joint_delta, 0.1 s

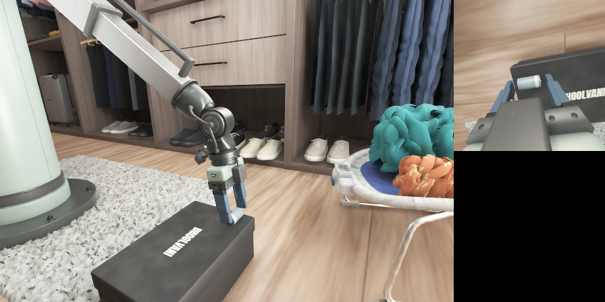R joints 35 50 245 245 -2 -41 12, 699 -458 151, 11 -11 -99, -71 -71 0, 66. Camera 576 -980 466, 20 94 -29, 97 -22 -5

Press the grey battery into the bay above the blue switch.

R499492494494488552511500
